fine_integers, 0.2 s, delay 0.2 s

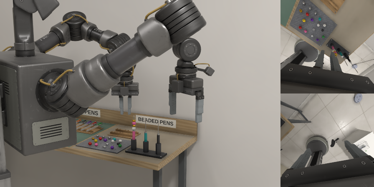R 427 -347 278, 0 0 -100, 0 -100 0, 110. L 524 132 173, 0 0 -100, 76 -65 0, 20. Camera -478 -1349 640, 58 79 -21, 81 -59 -1
42722,-34723,27753,-31408,6,17,11000,52388,13187,17254,28484,13171,-24,2001

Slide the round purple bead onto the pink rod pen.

42764,-34646,27781,-31418,14,15,11000,50027,15478,11235,26180,17332,-8,2001
